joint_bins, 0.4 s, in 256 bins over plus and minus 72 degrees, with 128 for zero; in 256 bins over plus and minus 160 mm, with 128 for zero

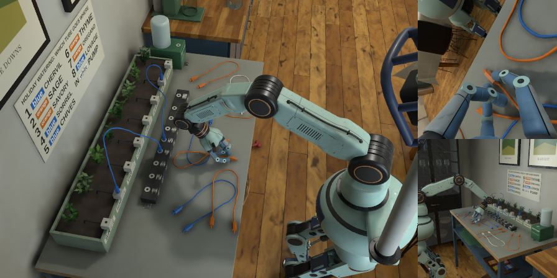R joints 13 56 70 -7 87 -11, 417 -146 851, -67 0 -75, 75 1 -67, 24, tips 0 26 110, 15 9 147, -15 9 146. Torso joints 275. Base. Camera 342 780 2072, 11 -63 -77, -98 -17 1

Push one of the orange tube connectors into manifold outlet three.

128 128 130 128 126 128 44 128 128 128 128 128 128 128 128 128 128 128 128 128
